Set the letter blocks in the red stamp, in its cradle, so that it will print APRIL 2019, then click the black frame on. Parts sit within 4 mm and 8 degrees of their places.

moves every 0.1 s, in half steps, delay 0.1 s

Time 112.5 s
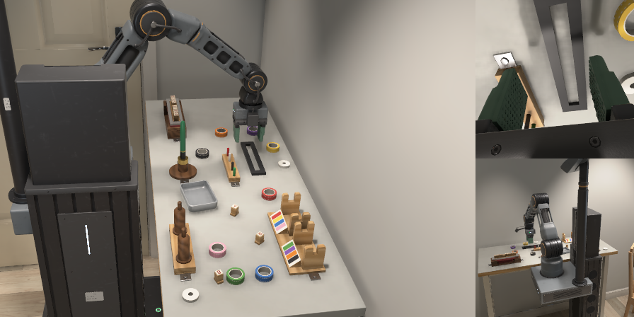C532 R519711614499600500598501518061e451615596

R502518499
hold
hold
R501516502500498500492
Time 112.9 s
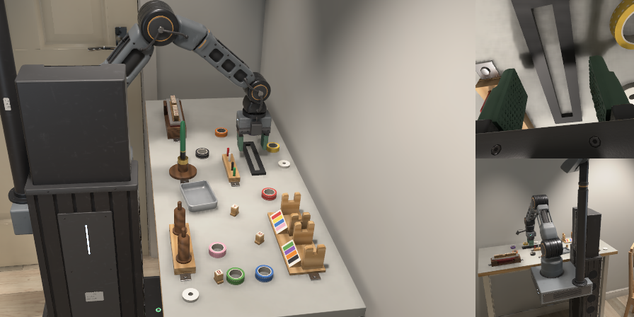C532 R521716614500600500598500518061e454617597

R501532502
R500534500
R500526500
R500514500
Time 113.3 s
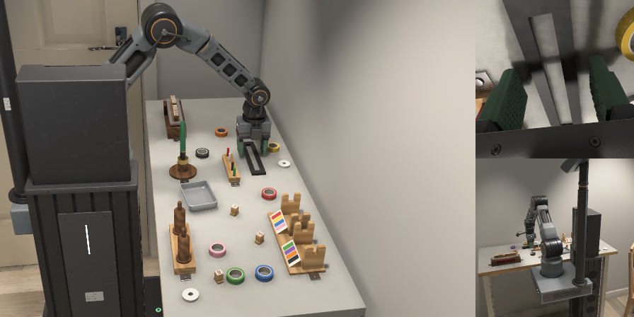C532 R521721614500600500598500518061e456619597

R500506500
hold
R500500500500500500460
R500498500500500500460
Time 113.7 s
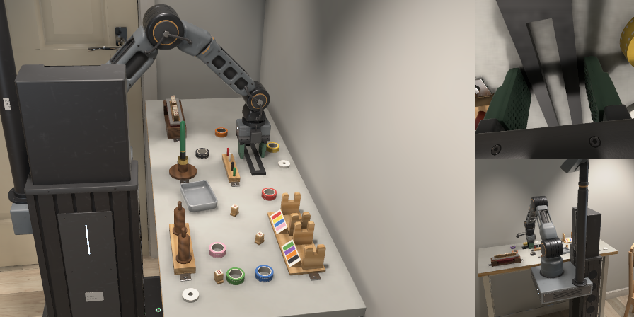C532 R521723614500600500598500518053e457620597

R500498500500500500460
R500500500500500500490
R500500500500500500490
R500500500500500500490
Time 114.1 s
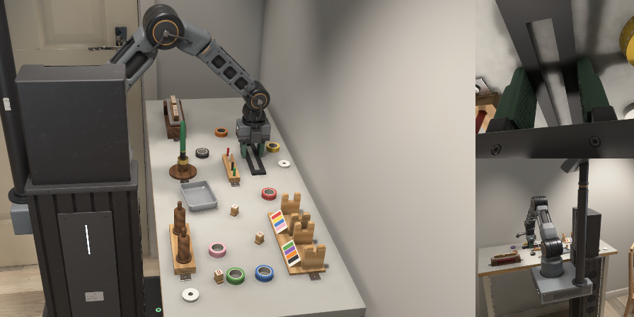C532 R521723614500600500598500518040e457620597

hold
hold
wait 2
R498476501
R494450505
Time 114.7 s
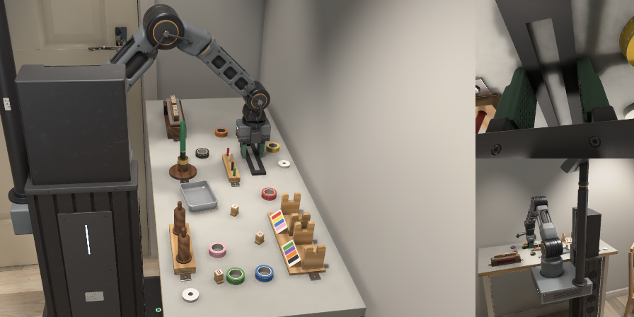C532 R521723614500600500598500518040e457620597

R472426521
R449418540
R424426562
R406448575
